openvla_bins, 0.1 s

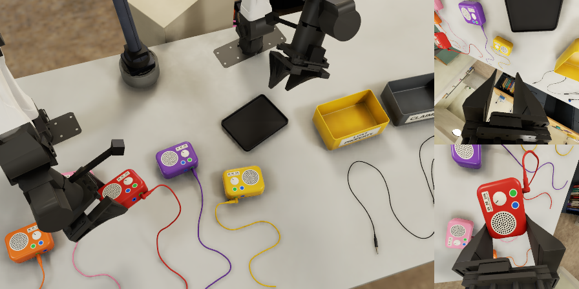R -205 110 962, 38 46 80, 61 52 -60, 65. L 133 -128 1017, -26 86 43, 91 6 41, 38. Camera 1041, 1 -46 -89

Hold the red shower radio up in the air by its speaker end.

130 124 122 120 129 117 186 120 129 121 129 132 134 129
